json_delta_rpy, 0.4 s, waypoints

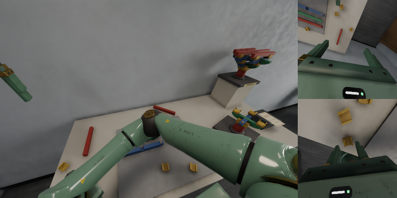R 257 138 62, 1 -2 -100, 51 -86 2, 48. L 471 250 440, 0 0 -100, 0 100 0, 110. Base. Head -23 38. Camera 141 -33 600, 73 -31 -62, -39 -92 0

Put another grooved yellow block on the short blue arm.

{"right": {"position": {"x": -2.6, "y": -4.7, "z": -41.9}, "rotation": {"roll": 0.4, "pitch": -0.2, "yaw": 0.5}}, "left": {"position": {"x": 0.1, "y": -0.3, "z": -0.1}}}
